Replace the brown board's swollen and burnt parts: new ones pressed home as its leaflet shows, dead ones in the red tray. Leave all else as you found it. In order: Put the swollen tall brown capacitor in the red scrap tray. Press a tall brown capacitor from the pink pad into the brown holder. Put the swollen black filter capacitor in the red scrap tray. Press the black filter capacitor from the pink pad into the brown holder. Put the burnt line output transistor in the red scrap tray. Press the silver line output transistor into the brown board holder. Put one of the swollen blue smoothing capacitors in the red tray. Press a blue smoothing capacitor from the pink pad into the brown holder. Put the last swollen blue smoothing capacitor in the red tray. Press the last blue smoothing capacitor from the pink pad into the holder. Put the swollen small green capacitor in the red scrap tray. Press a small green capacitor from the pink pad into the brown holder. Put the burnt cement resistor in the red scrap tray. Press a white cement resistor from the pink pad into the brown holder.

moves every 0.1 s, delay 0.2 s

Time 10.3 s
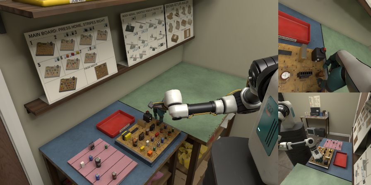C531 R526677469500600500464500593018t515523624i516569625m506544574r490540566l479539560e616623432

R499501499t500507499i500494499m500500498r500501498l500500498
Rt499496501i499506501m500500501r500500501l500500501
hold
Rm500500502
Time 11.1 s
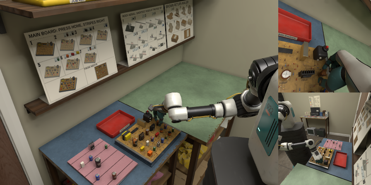C531 R527680469499600500464500593014t515527624i515567625m506543574r490540566l478539559e616626430

Rt500501499
Ri500495500
Rt500504499i500497499
R499498499t501510498i501492498m500500498r500500498l501500499
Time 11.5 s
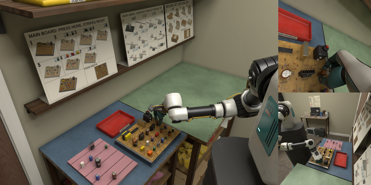C531 R527680468499600500464500593006t515531625i515562626m506543574r490540566l478539560e616626430

R499497499t501516496i502488496m500500497r500500497l501500497
R499494499t501517495i502486495m500500497
R498489499i502486495m500500497r500500497l501500497
R494481500500497500500t502516495m500500497r500500497l501501497
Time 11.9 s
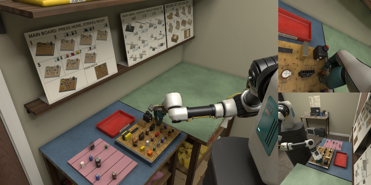C531 R527680469499600500464500593005t515533624i515561626m506544572r490540564l479539558e616626430

R486474501500494500500m500500497
R472466503500490499500m500500497r500500497l500500498
R459462504500485499500m500500497l500500498
R448472505500480500500
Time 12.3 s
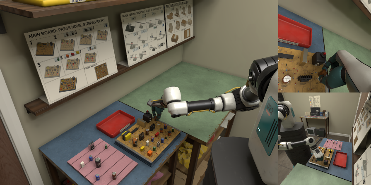C531 R523671469499600500459500591004t515533624i515561626m507544569r490540561l479540554e615621435

R442490506500478500500m500500497r500501498l500501498
R439509506500477500500
R440522506500477501500
R444528505501478501500m500501498r500501498l500501499
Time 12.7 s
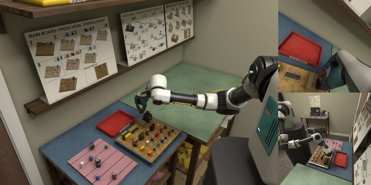C531 R500663472500600499433501575004t515533624i515561626m507544565r490541558l479540552e597626434

R448528505501480501500
R457527503501484501500
R466524502501487501500r499502499
R480520501501491501500
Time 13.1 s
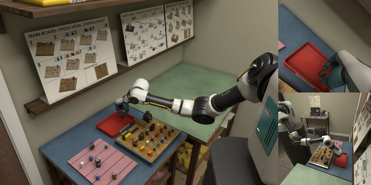C531 R476675475501600499414501550005t515533624i515561626m507545563r490542556l478541551e570629424

R491515500501496501500
R499510499
R501505499
R501502499
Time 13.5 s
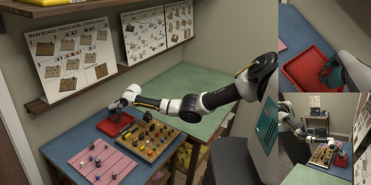C531 R468683476500600499409500540005t515533624i515561626m507545563r490543556l478541551e555624421

R501500498
hold
hold
hold
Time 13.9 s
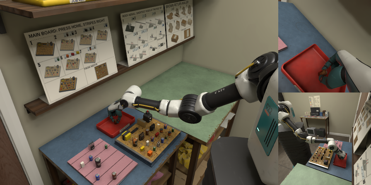C531 R468684476500600500409500541005t515533624i515561626m507545563r490543556l478541551e555624421

hold
R502498499
R503497499
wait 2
Rt502514496
R501497499t501506498i501494498
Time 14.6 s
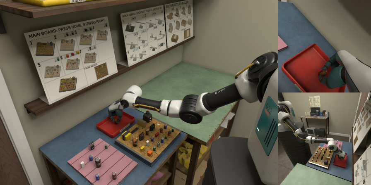C531 R468684476500600500409500541005t515533624i515561626m507545563r490543556l478541551e556625421

R501496499t500499500i500501500
R501495499t500497500i500503500
R501493499t500496500i500504500
R501489498t500494500i499506500m500500502r500499502l500499502
R500484492t500496500i499504500m500501504r500498506l501498505
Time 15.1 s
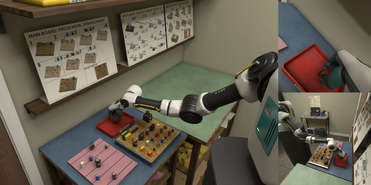C531 R468683476500600500409500541008t514531625i515563626m507545563r490543556l478541551e556625421

R499479485i500502500m500499505r500499504l500499504
R496476472500501500500m499499508r501497504
R494476458500502500500r500498504l500500502
R492478447500503500500m500500505
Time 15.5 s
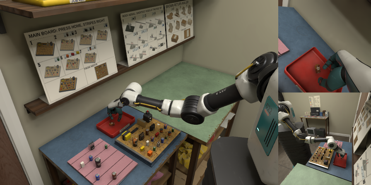C531 R468678473500600500409500541015t514526624i515568626m507545567r490542560l478540555e558626421

R491479441t501500500m500500502r500500502
R491480439500503499500r500500502l500500502
R491481440500503499500m500500501
R492484446500502500500r500501502
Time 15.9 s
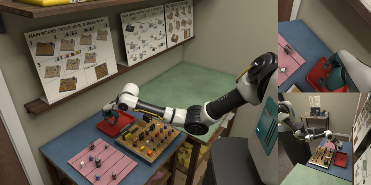C531 R464669452499600500410499544015t514526624i515568626m506544573r490539564l478540557e559633410

R493487454499502500500l501500501
R495492467
R497494480500501500500
R499497491l500499501
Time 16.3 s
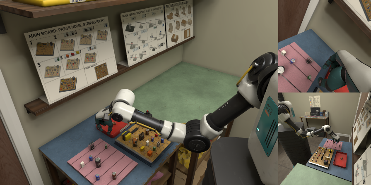C531 R461662429500600500412500548015t515526624i515568626m506544574r490540566l478540558e555636392

hold
hold
hold
R501498496500496500500
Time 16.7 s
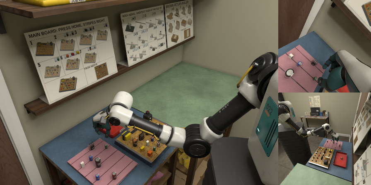C531 R460661424500600500413500549015t515526624i515568626m506544574r490540566l479539560e553636387

R501498493500491500500
R501499488500484500500
R501501484500477500500
R502502480500471500500
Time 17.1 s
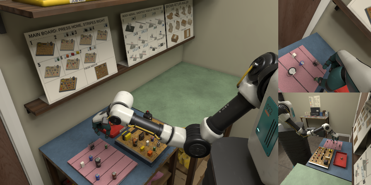C531 R460661421500600500407500536015t515526624i515568626m506544574r490540566l478539560e554636388

R502502478500467500500
R501502477500466500500
R501503476500465500500
R501504476499465500500
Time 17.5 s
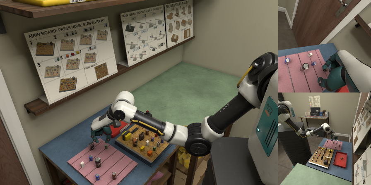C531 R460663414500600500400500496015t515526624i515568626m506544574r490540566l478539560e555637390

R501504477499466500500
R501505477499465500500
R501504476499465500500
R502504476500465500500
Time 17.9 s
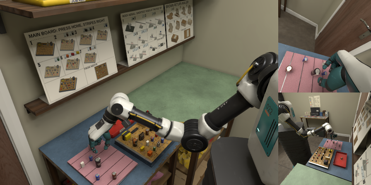C531 R460666404500600500415501447015t515526624i515568626m506544574r490540566l478539560e552635393

R502504476500466500500
R501503479500469500500
R501502481499473500500
R501501486499481500500
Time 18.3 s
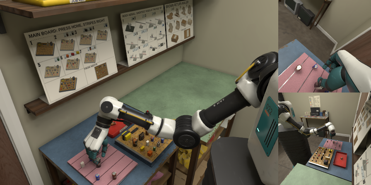C531 R460668394500600500452501412015t515526624i515568626m506544574r490540566l478539560e544629392

R501500492500489500500
R501499496500495500500
R501499498
hold
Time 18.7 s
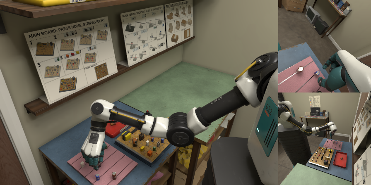C531 R460669389500600500476500403015t515526624i515568626m506544574r490540566l478539560e538625390

hold
hold
hold
R500499500
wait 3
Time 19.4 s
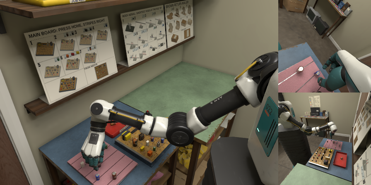C531 R460670389500600500476500403015t515526624i515568626m506544574r490540566l478539560e537624390

R505498498
R510499498501499500500
R517503497500497500500
R523508495500496500500
R526511495500496500500
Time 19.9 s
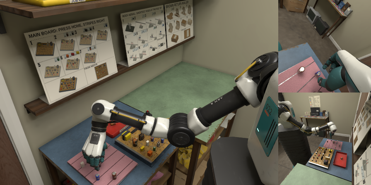C531 R462670389500600500476500403015t515526624i515568626m506544574r490540566l478539560e539626389

R525511495500496500500
R519508497500497500500
R512504498
R505501498500499500500
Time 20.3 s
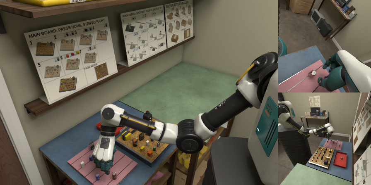C531 R472674387500600500482500402015t515526624i515568626m506544574r490540566l478539560e548632388

hold
hold
hold
R501501499
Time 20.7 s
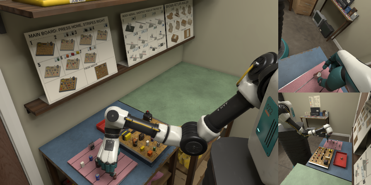C531 R475676387500600500484500401015t515526624i515568626m506544574r490540566l478539560e550634388

R501505499
R501508499
R501509499
R501509499
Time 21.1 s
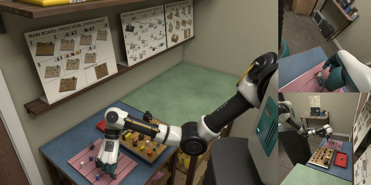C531 R475678387500600500484500401015t515526624i515568626m506544574r490540566l478539560e550634388

R501509499
R501507499
R500504499
hold
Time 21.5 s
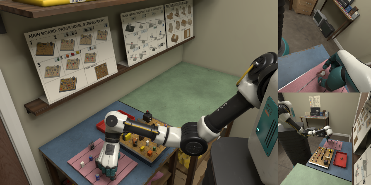C531 R475682387500600500484500401015t515526624i515568626m506544574r490540566l478539560e550634388

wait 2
R501499499t500505500i500494500
hold
Rt500505500i500494500
Rt500505500i501494500
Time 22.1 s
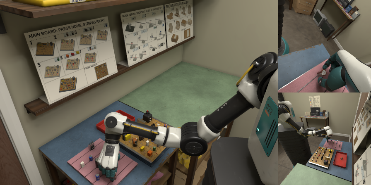C531 R475683387500600500484500401013t515527624i515567626m506544574r490540566l478539560e550634388

Rt500505500i501494500
Rt500504499i501495498r500500499
Rt500509497i501489496m500500497r500500497l501501498
Rt501515494i502484493
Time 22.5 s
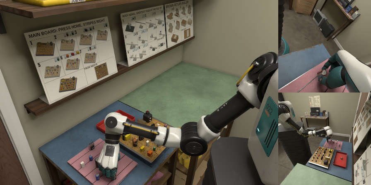C531 R475683387500600500484500401006t515531625i516561627m506544574r490540566l478539560e550634388

R501497500t501516494m500500497r500500497l501500497
R501494499t502517495i503484495m500500497r500500497l501500497
R501492499t502517495m500500497r500500497
R501490499m500500497r500500497l500500498
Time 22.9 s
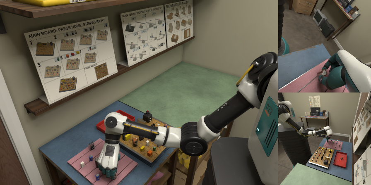C531 R475683387500600500484500401005t515532624i516559625m506544571r490540563l479539557e550634388

R501490499i502484494m500500497r500500497l500500498
R500491499
R500494499m500500497r500501497l500501498
hold
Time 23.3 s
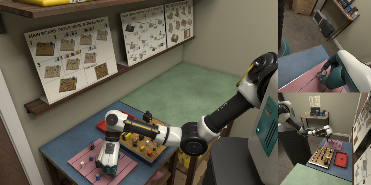C531 R475680387500600500484500401005t515532624i516560626m507544568r490540560l479539554e550634388

Rt502516495m500500497l500501498
hold
Rm500501498r499501499l500501499
R501497500
R502494501
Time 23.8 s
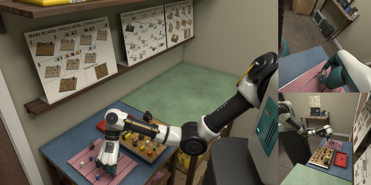C531 R475679387500600500484500401005t515532624i516560626m507544564r490541557l479541552e550634388

R507490508r500502499
R514486518500499500500
R522484532
R529483545
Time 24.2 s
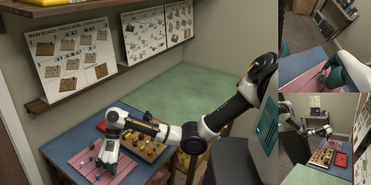C531 R476677389500600500484500401005t515532624i516560626m507545563r490542556l478541551e551634390

R534482553499500500500
R536482555
R537484556
R537487556499500500500
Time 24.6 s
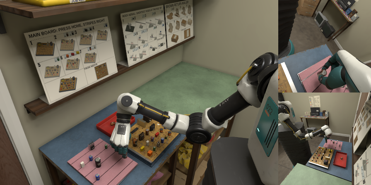C531 R487670407499600500485500401005t515532624i516560626m507545563r490543556l478541551e562635407

R536491556
R536494557
R537498556499500500500
R537502556
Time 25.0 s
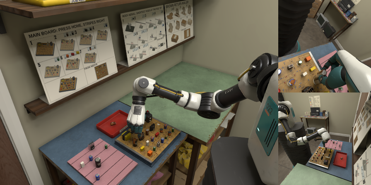C531 R503665432499600499485499401005t515532624i516560626m507545563r490543556l478541551e579625433

R534507553
R530510548
R524513537500499500500
R516516523
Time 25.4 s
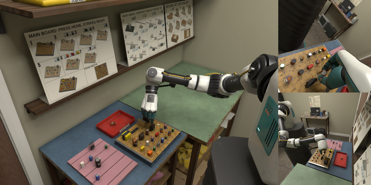C531 R519666456499600498485498401005t515532624i516560626m507545563r490543556l478541551e590611447

R508517511500500499500
R503515503
R501511499
R500506498
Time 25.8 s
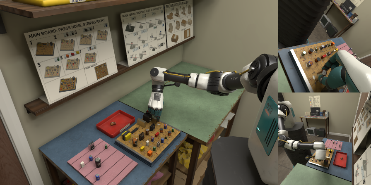C531 R526674468499600497485496401005t515532624i516560626m507545563r490543556l478541551e589610448

R500502499
hold
hold
hold
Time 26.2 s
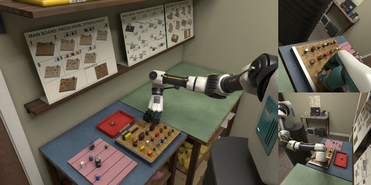C531 R527678468499600497485497401005t515532624i516560626m507545563r490543556l478541551e587612446

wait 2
R500499498
hold
R501500498
R501501499
R501502499
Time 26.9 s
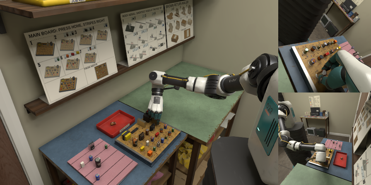C531 R526678468499600497485497401005t515532624i516560626m507545563r490543556l478541551e587613446

R500502499
R500502499
R500502498
R500502499
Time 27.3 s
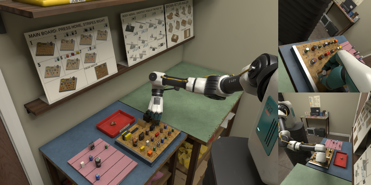C531 R527679468499600497485497401005t515532624i516560626m507545563r490543556l478541551e586613445

R500498499
hold
R500499499
hold
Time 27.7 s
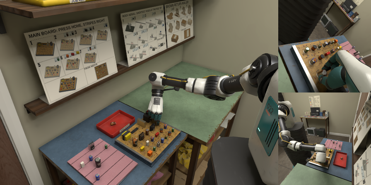C531 R527679468499600497485497401005t515532624i516560626m507545563r490543556l478541551e585613445

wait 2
Rt501514496i502486495
R500498499t501506498i501494498
R500497499t500499500i500501500
R500496499t500497500i500503500
R501493499t500495500i500504500
R500489498t500490500i500510499m500498503r500498503l500499502
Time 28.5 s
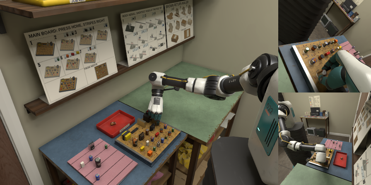C531 R527679468499600497485497401007t516531624i515561626m507545563r490543556l478541551e586613445

R498484496500502500500t500493500m500499503r500499503l501498505
R495479491500506500500i500506500m500499507r500498506l500499504
R487479482501514500500m500499507r500499503
R479482471501522500500i500499500m500500506l500500502
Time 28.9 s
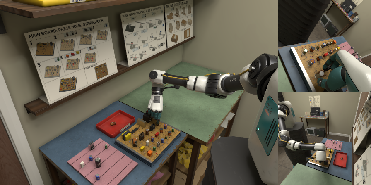C531 R526675468499600497484497401019t515523624i516570625m507544565r490542558l478540553e588611447

R471487461501529500500m500500504r500500502
R465491454500535500500
R464495453500536500500r500500502l500500502
R464498454500535500500t500501500r500500502
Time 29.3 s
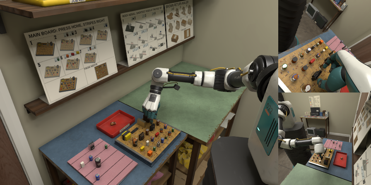C531 R517668457500600500455499411020t515522624i516571625m507543573r490541562l478540556e597607450

R466502458500533501500r500500502
R470507463500529501500r500500502l501500501
R478511473501521500500
R486516483501513500500r500499501
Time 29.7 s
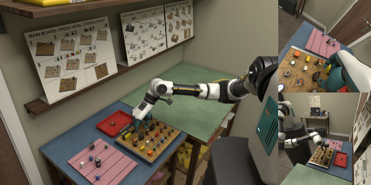C531 R502668438500600499417500444019t515523624i516571625m507543574r490541564l478540558e599620440

R494517493501506500500l500499501
R498515497
R500511499
R500506499
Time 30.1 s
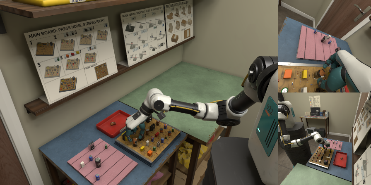C531 R496675430500600500407500463019t515523624i516571625m507543574r490540566l479539559e595633424

R500503499
hold
R500499499500501500500
hold
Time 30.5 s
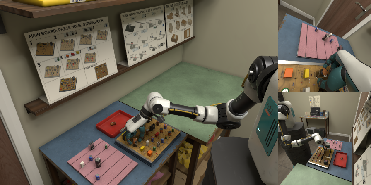C531 R496678430500600500407500463019t515523624i516571625m507543574r490540566l478539560e595635422

R500498499500500500500
R500499499t499504500i499496500
hold
R500500499t500504500i500496500
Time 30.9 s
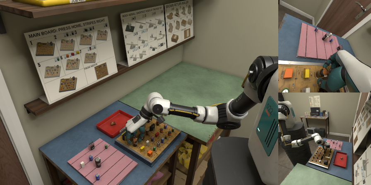C531 R496678430500600500407500464019t515523624i516571625m507543574r490540566l478539560e595635422

Rt500504500i500496500
Rt500504500i500496500
R500498499t500501500i500496500
Rt500502499i500498499
R500497499t501508498i501493498m500500499r500500498l501501498
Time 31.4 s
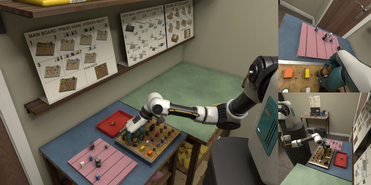C531 R496679430500600500407500464011t515528625i515565625m507543574r490540566l478539560e595635422

R500495499t501513496i502488496m500500497r500500497
R500491499t501514496i502487496r500500497l501500497
R498484502500501500500i502486496m500500497r500500497l501500497
R496478508500504500500m500500497r500500497
R491475519500509500500m500500497r500500497l500500498
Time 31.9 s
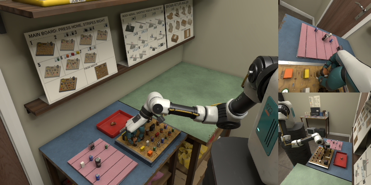C531 R496677430500600500407500464009t515530624i515564625m507543571r490540563l479539558e595635423

R486475531500513500500m500500497r500500497l500500498
R481482542500518500500
R478491549500521500500m500500497r500501497l500501498
R476501552501523500500
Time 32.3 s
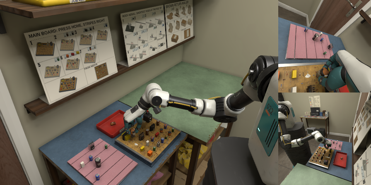C531 R492668439500600500403500476009t515530624i515564625m507544568r490540560l479539555e592630429

R476509553501523500500m500500497l500501498
R477515552501523500500
R478518549501522500500m499501498r499501499l500501499
R481520542501519500500
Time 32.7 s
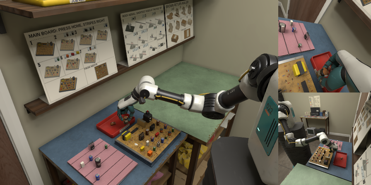C531 R481669465500600499401501513009t515530624i515564625m507544564r490541557l479541552e575627429

R485521533502515501500
R490519522502510501500m500501500r500502499l500501499
R496516510502505500500
R499511502
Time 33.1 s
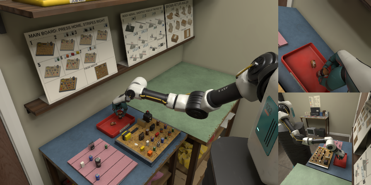C531 R474677481500600499407501536010t515530624i515564625m506545563r490541557l478541551e562624427

R501507499
R501502498
R501500498
hold
